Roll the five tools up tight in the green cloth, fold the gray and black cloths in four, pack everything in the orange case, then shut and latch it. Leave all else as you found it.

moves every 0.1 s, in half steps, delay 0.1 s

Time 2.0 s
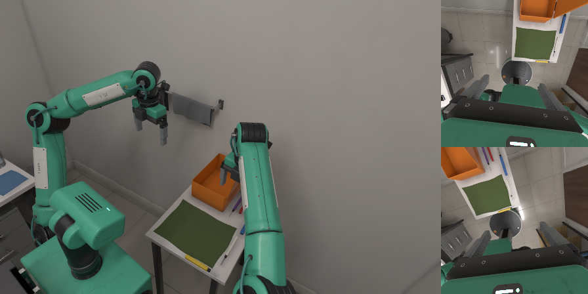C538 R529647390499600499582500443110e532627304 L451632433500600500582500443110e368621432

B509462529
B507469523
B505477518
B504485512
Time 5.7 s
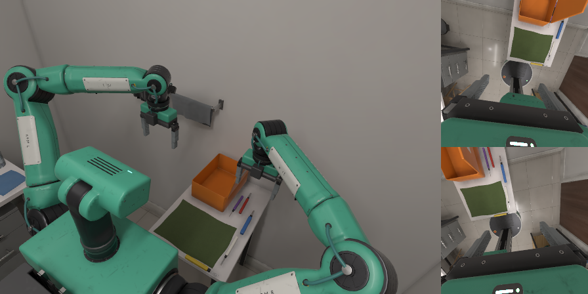C538 R541648395499600499587500451110e567598306 L459632430500600500588500452110e367590427

Re509470505 Le499470510
Re507476504 Le500476508
R499496499e506482506 Le502482507
Re504486504 Le502486507
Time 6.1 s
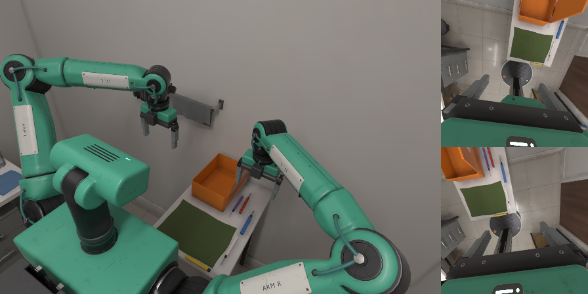C538 R541648395499600499587500451110e569592306 L459632430500600500587500452110e366583429

L497496497
Re502492504 Le502492504
hold
hold
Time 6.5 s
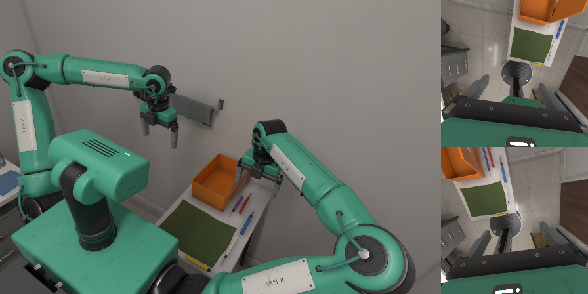C538 R541647395499600499587500451110e569590307 L459632430500600500587500452110e366581430

hold
hold
R496534507500500500492e529528522
R493574513500500500483e555558541
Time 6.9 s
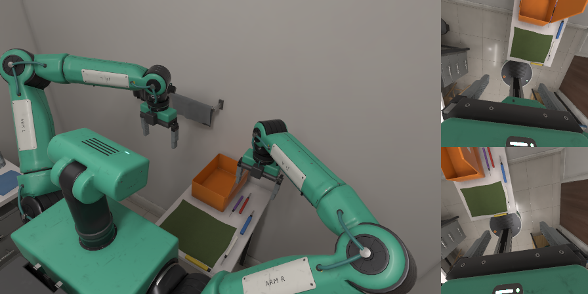C538 R541648395499600499587500451109e570589307 L459632430500600500587500452110e366581430

R495590517e561572550
R496588518500500500492e552570547
R493586516e535552539
R492584514503498500491e519534535
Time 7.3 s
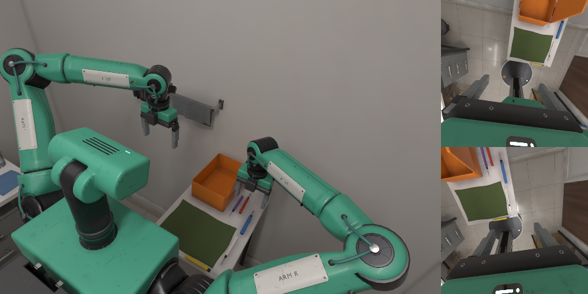C538 R540668399499600499587500451085e581603316 L459632430500600500588500452110e366580430

R490584516e512524537
R492584517501500499492e508522541
R493586516500500500500e505524544
R495586517500500500491e512536545
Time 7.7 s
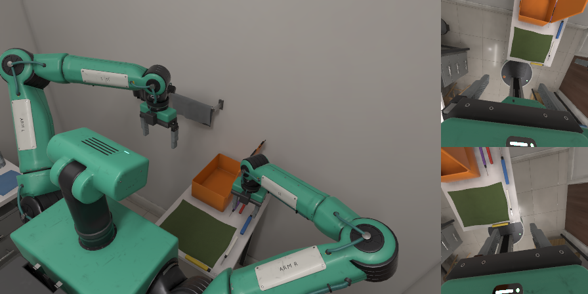C538 R538688403500600499588500452068e584609324 L459632430501600500587500452110e366580430

R495584517
R493586516503500500492e512546545
R493586516e509548545
R493584516500500500491e511556546
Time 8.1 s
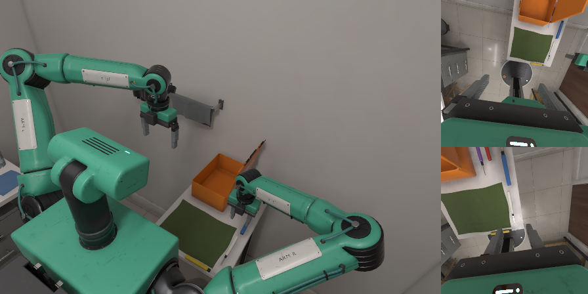C538 R537707407500600500588500452051e587618334 L459632430500600500587500452110e366580430

R493584516e507552548
R492586517503498500492e502550547
R492586517e507566539
R495582514e505568535
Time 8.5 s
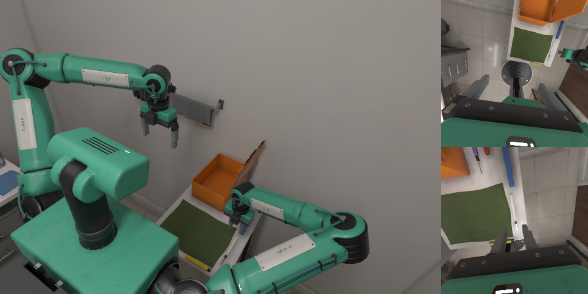C538 R536727411500600500588500453034e588629345 L459632430500600500587500452110e366580430

R497566509
R497550503
R499542499
R499538499
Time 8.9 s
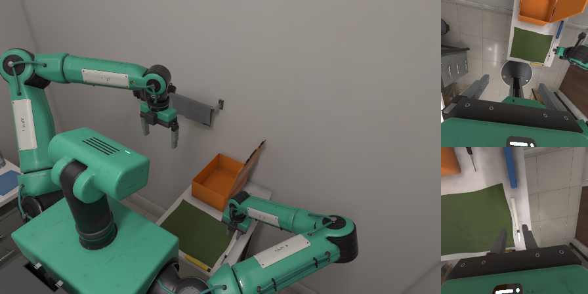C538 R536741413500600500588500453034e589640351 L459632430501600500587500452110e366580430

R499522499
R499506499
hold
hold
hold
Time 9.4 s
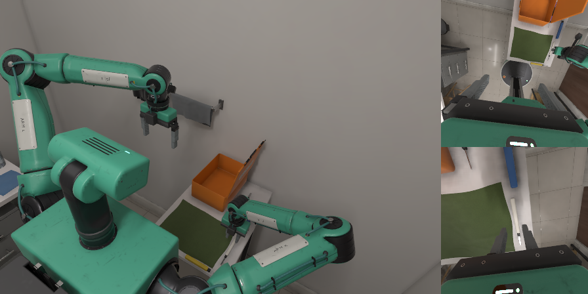C538 R536746413500600500588500453034e588644352 L459632430501600500587500452110e366580430

hold
R499496499
hold
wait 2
R500516497500500500497e503524503
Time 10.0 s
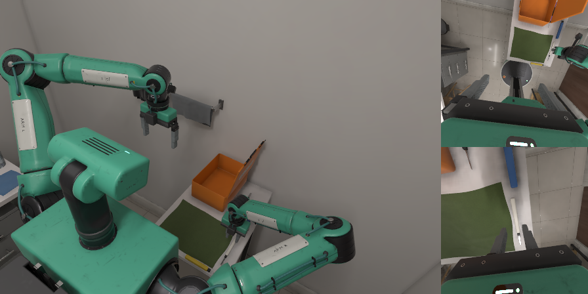C538 R536745413500600500588500453034e589643352 L459632430500600500587500452110e366580430

R503534497e507548498
R503544497500500500496
R503542497500500500495
R501538499
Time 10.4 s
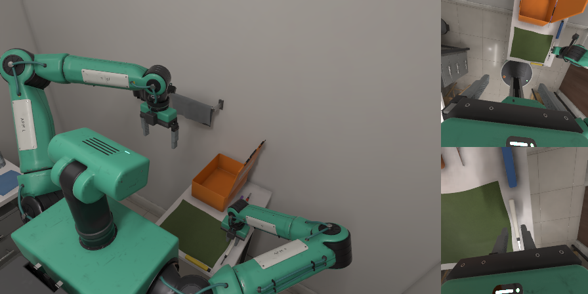C538 R536753412500600500588500453026e589650352 L459632430500600500587500452110e366581430

R501536499
R500522497
hold
hold
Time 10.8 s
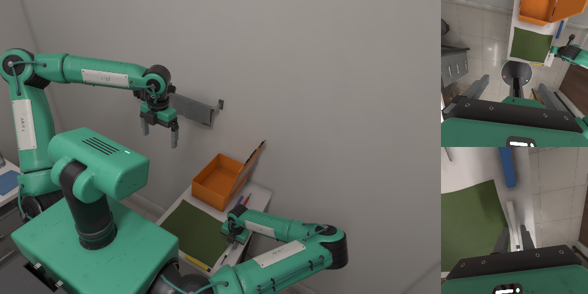C538 R537760412500600500588500453026e589655353 L459632430500600500587500452110e366580430

R500498500
hold
R499500499
R499502499
R499504499
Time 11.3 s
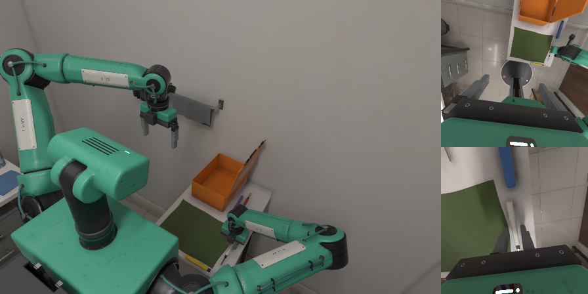C538 R537760412500600500588500453026e589655353 L459632430501600500587500452110e366580430

hold
R499502499500502500500
R499502499
R499502499
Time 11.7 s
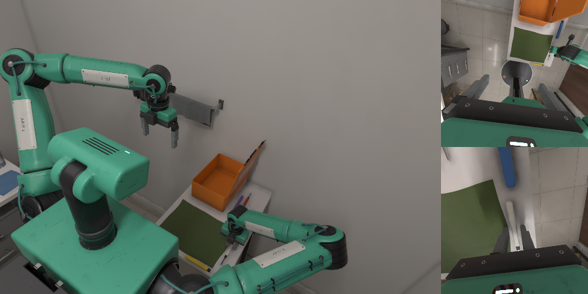C538 R537761412500600500588500452026e589656354 L459632430500600500587500452110e366580430

R499502499
R499504499
R499504499
R499502499
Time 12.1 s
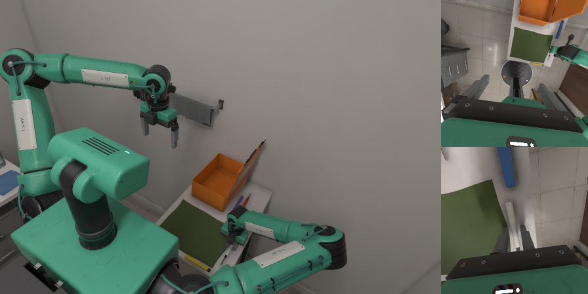C538 R537762412500600500588500452026e589656354 L459632430500600500587500452110e366580430

R499502499
R499504499
R499504499
R499502499
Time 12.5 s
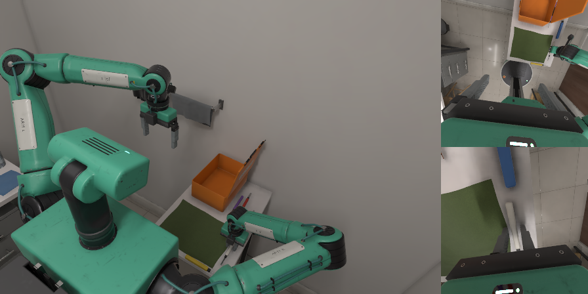C538 R537763412500600500588500452026e589657354 L459632430501600500587500452110e366580430

R499498499
hold
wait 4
R500498500500500500496
R500496500500498500500
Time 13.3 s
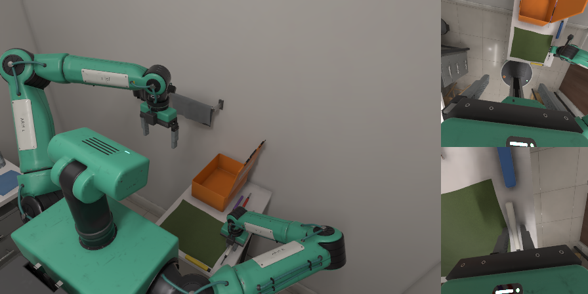C538 R537763412500600500588500452026e589657354 L459632430500600500587500452110e366580430

R500494500
hold
hold
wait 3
R499498499500500500495
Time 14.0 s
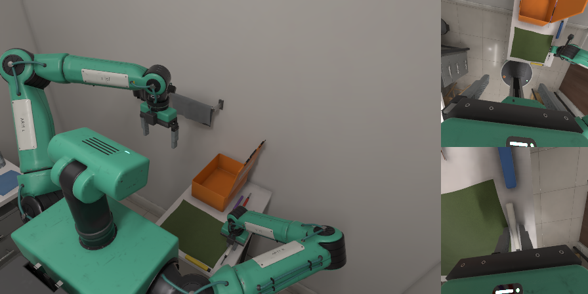C538 R537762413500600500588500453022e589657354 L459632430500600500587500452110e366580430

hold
R499498499501500499495
hold
R499498499500500500497
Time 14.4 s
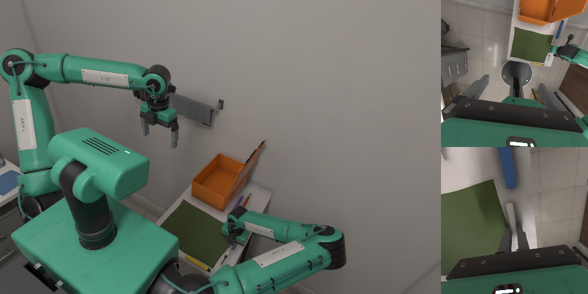C538 R537762413500600500588500453013e589657354 L459632430500600500587500452110e366580430

hold
R499498499500500500497
R499498499500500500497
R499498499500500500497
R499498499500500500497
R499498499500500500497
R499494499500500500497
R497484497500500500497
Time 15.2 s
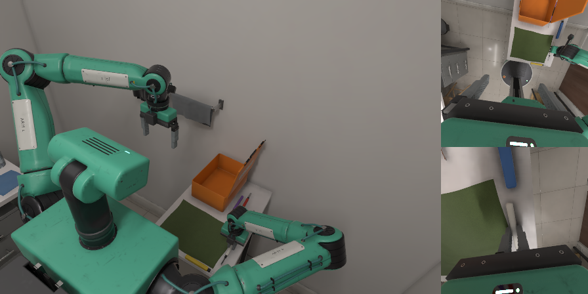C538 R537762413500600500588500453012e589657354 L459632430500600500587500452110e366580430

R496476499500500500497
R496476499500500500497
R489478503500500500497
R475480512500500500497
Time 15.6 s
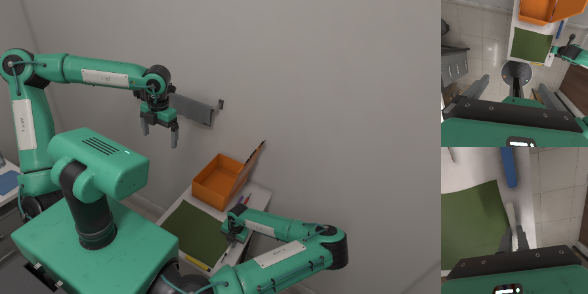C538 R536758413500600500588500453012e589655353 L459632430500600500587500452110e366580430

R466480518500500500497
R464480521500500500497
R457486522500500500497
R445494528500500500497
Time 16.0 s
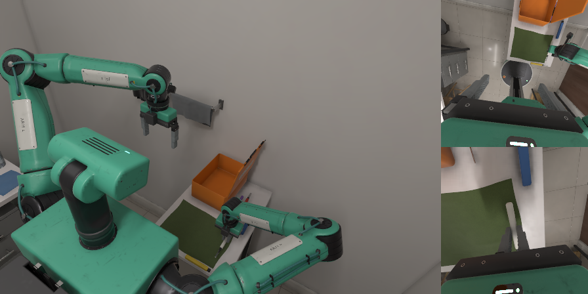C538 R529754417500600500588500453012e587653358 L459632430500600500587500452110e366580430

R436496533500500500505e462500563
R434498534
R434498534
R436498533
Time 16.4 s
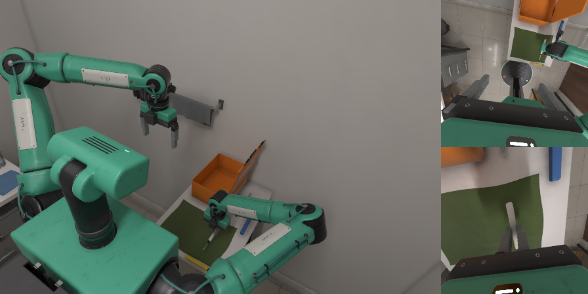C538 R516754424500600499588500453012e579653371 L459632430500600500587500452110e366580430

R437498534
R436500533
R443502528
R458510521
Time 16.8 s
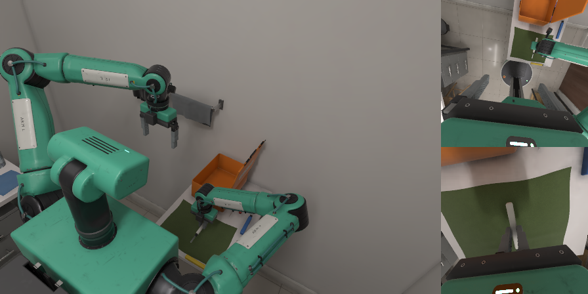C538 R501754432500600499588500453012e569656382 L459632430500600500587500452110e366580430

R468516516
R471518513
R479518510
R490516504
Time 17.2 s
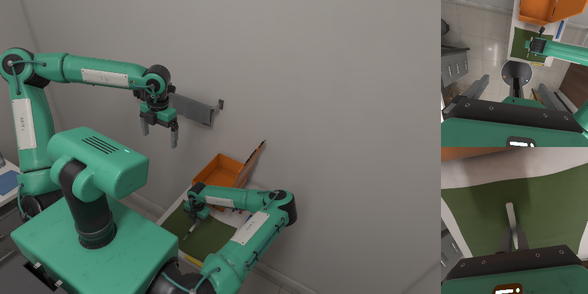C538 R494758436500600499588500453012e563660389 L459632430501600500587500452110e366580430

R499516499
R501516496
R500512497e497502503
hold
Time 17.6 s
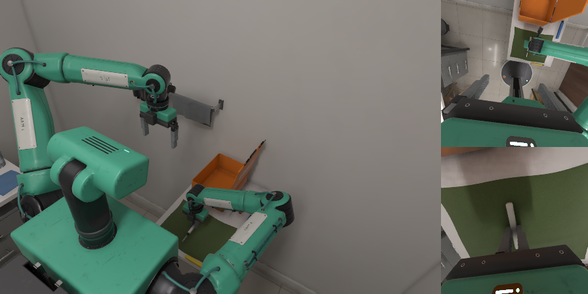C538 R494762436500600500588500453012e561663390 L459632430501600500588500452110e366580430

hold
hold
hold
hold
R500500497
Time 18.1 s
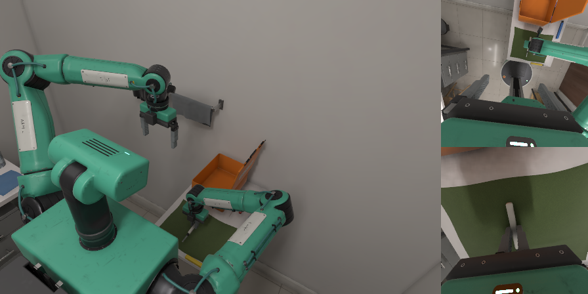C538 R494762436500600500588500453012e561662390 L459632430501600500587500452110e366581430

hold
hold
hold
R500498497500500500512
hold
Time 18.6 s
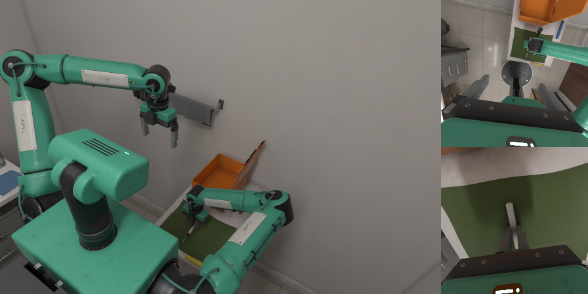C538 R494762436500600500588500453012e561662390 L459632430501600500587500452110e366581430

hold
hold
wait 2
R501488499
R501476499503500500504
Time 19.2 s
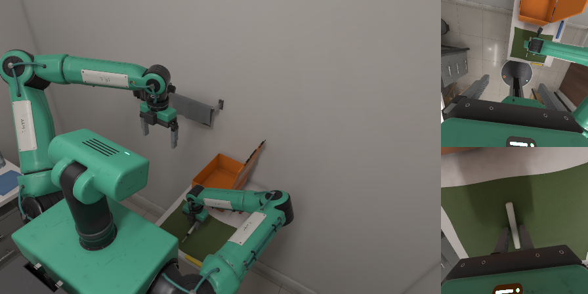C538 R494762436500600500588500453024e561662390 L459632430501600500587500452110e366581430

R501470499
R507472496500500500503
R534474488
R563476480500500500503
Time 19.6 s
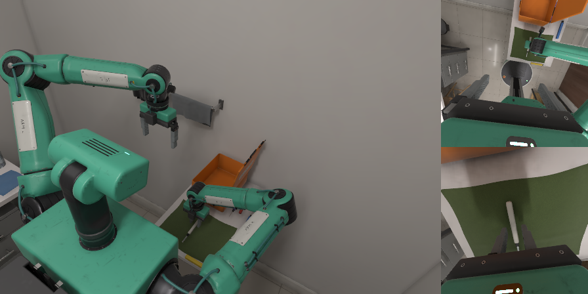C538 R495756436500600500588500453031e562659389 L458632430501600500587500452110e366581430

R576476476
R577478477
R576486487
R576494498e533492460
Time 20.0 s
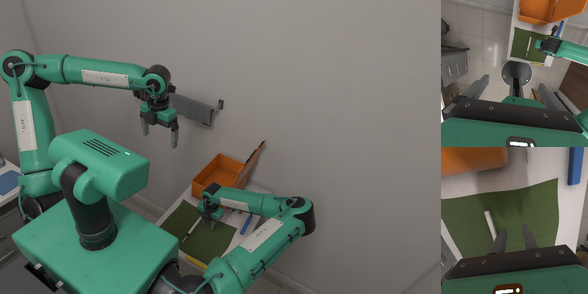C538 R512751432500600501588501453034e573655378 L459632430501600500587500452110e366581430

R578498503e527492463
R578498503 Le504498504
R578498500500498497500
R579496501
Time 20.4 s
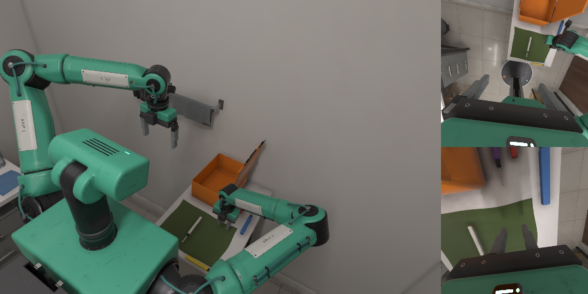C538 R529751432500600500588501453034e580653369 L459632430501600500587500452110e366581430

R576500498
R572498503500500500500
R555502512
R537508519
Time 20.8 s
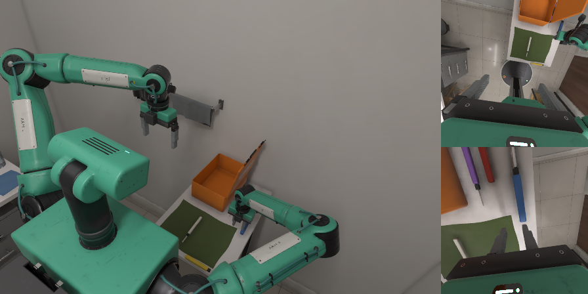C538 R546751433500600500589500454034e585653361 L459632430500600500587500452110e366580430

R529510522
R527508523
R527508523
R526508522
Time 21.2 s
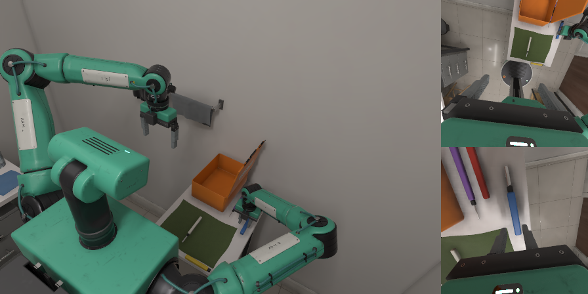C538 R553753438500600500589500454034e585655361 L459632430501600500587500452110e366580430

R516504512
hold
R499498499
hold
hold
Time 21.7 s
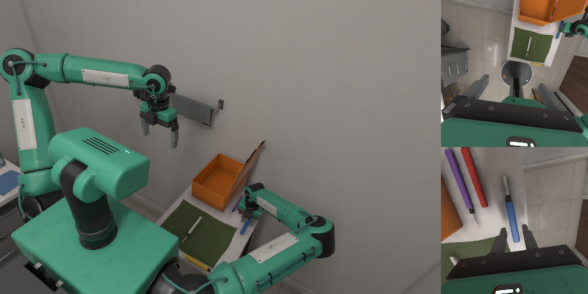C538 R556755441500600500589500454034e584657363 L459632430500600500587500452110e366580430

R499506501
R499514501500500500497
R499516501
R499516501
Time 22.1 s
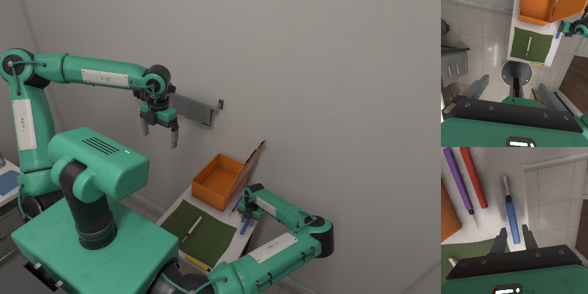C538 R556756441500600500589500454032e584658363 L459632430501600500587500452110e366580430

R499518501
R499516501
R497508500
hold
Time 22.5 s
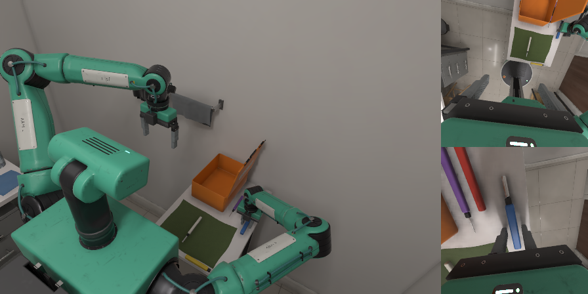C538 R556761442500600500589500454031e583661365 L459632430500600500587500452110e366580430

hold
hold
R501498499500500500494
hold
R499498499500500500494
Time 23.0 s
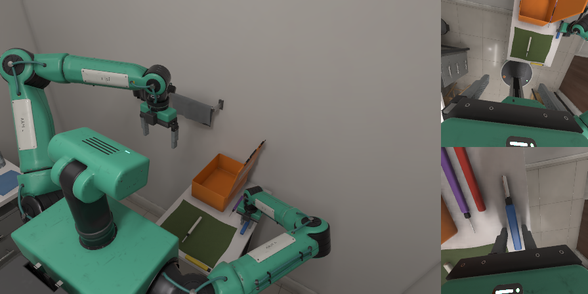C538 R556761442500600500589500454025e583661365 L459632430501600500587500452110e366580430

hold
R499498499500500500494
R499498499
hold
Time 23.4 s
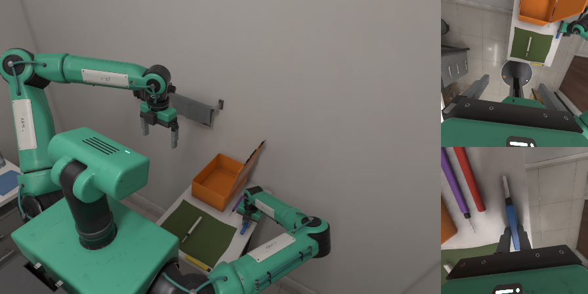C538 R556761442500600500589500454017e583661365 L459632430501600500587500452110e366580430

hold
R499498499500500500494
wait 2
R498488496
R498478496
R498474496
R496476493
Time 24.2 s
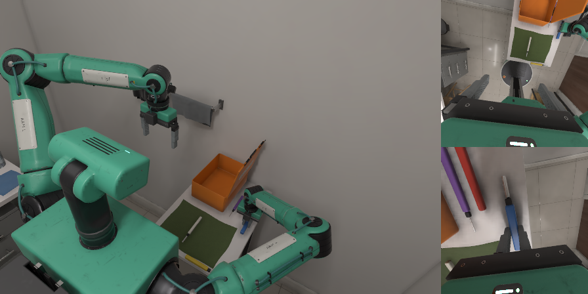C538 R556759441500600500589500454017e584660364 L459632430500600500587500452110e366580430

R488480480
R480482469e507482487
R475484462
R472486462
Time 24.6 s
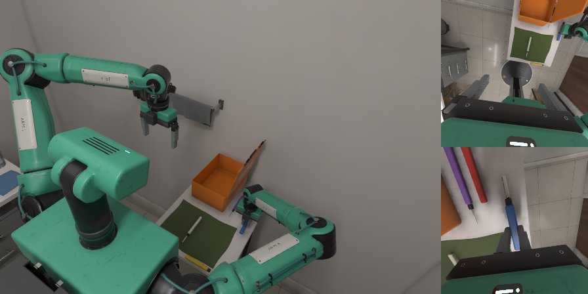C538 R553755438500600500589500454017e585656361 L459632430500600500587500452110e366580430

R458490463500502500500
R440494465
R431496465
R431498465
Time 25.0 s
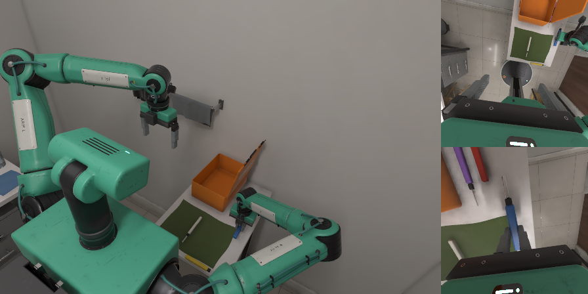C538 R544753430500600501588500453017e586654359 L459632430500600500587500452110e366580430

R433498463e492494514
R431498462e488492521
R431496465
R434496468
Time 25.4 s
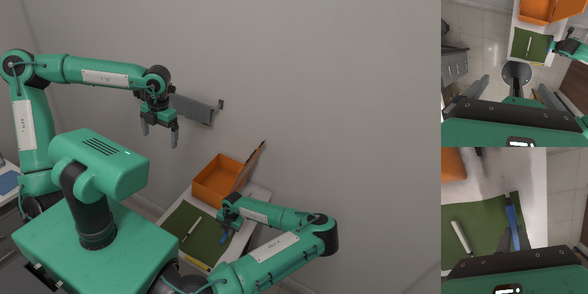C538 R529753422500600501588500453017e584653362 L459632430500600500587500452110e366580430

R439500483
R442500503
R444502510
R445502511
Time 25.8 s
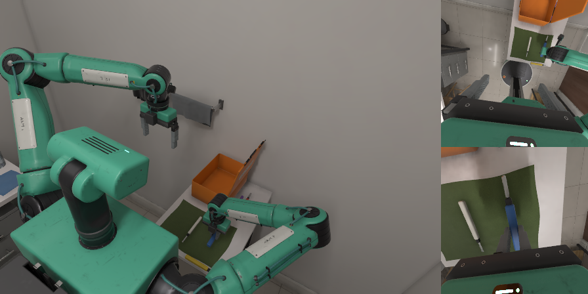C538 R515752419500600500588500453017e580654369 L459632430500600500588500452110e366580430

R445500511
R445500511
R445500511e464508540
R446502510501500501500e464506538
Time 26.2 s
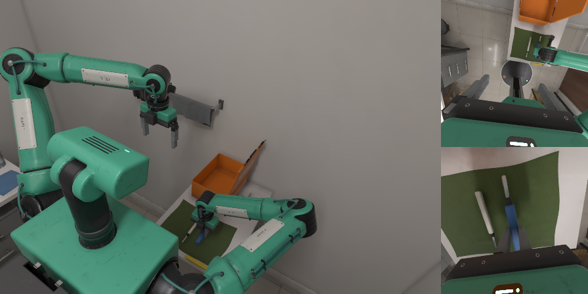C538 R503753422500600500588500453017e573656378 L459632430501600500587500452110e366580430

R461504509 Le503502503
R476508508
R482512505
R485514505
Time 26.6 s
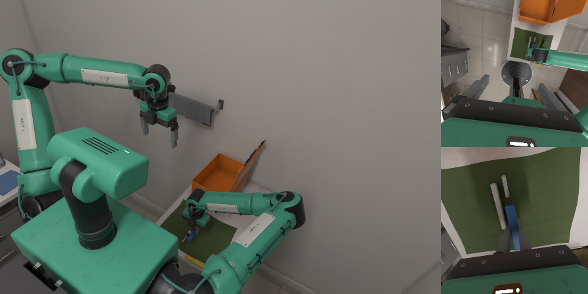C538 R495754424500600501588500453017e567657385 L458632430501600500587500452110e366580430

R490506504
hold
hold
hold
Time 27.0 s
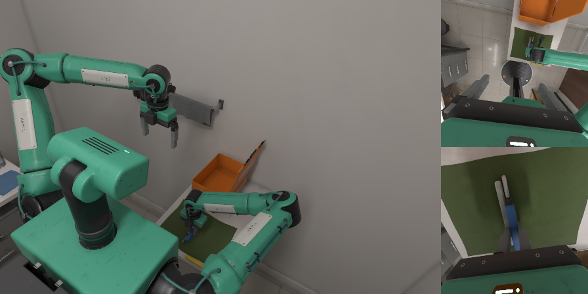C538 R492757425500600501588500453017e565658387 L459632430501600500587500452110e366580430

R500502497
R500506497
R500506497
R500506497
R500508497499500499500
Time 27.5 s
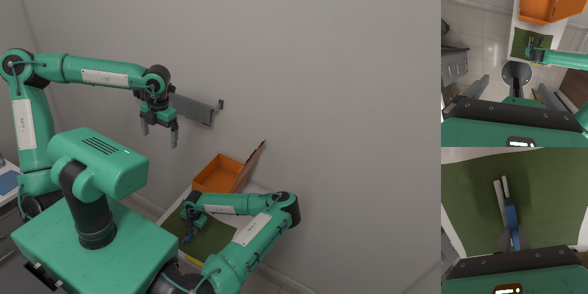C538 R492758425500600501588500453017e565659387 L459632430501600500587500452110e366580430

R500506497
R501502499
R501500499
hold
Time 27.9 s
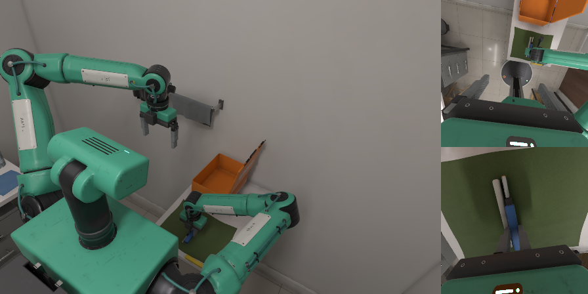C538 R492759425500600500588500453017e564660387 L459632430501600500587500452110e366580430

hold
R500498497500502500511
hold
hold
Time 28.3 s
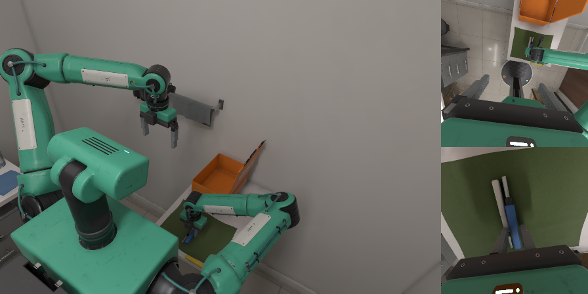C538 R492759425500600500588499452028e565660387 L459632430501600500587500452110e366580430

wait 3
R499490499501502501503
R497480497501504501504
R498476496500506500500
R500478494500508500500
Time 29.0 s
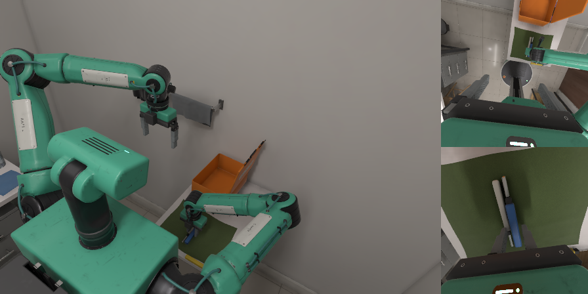C538 R492757425500600500587500451032e565659387 L459632430501600500587500452110e366580430

R503484486499518501500
R505490474499530501500
R508492469500534500500
R506492467500536500503
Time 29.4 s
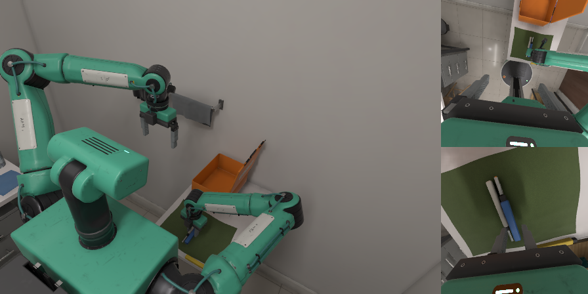C538 R493754422499600500579500439032e567658385 L458632430501600500587500452110e366580430

R505492469500536500500
R506492470500534500500
R506490470500534500500
R508490469500536500500
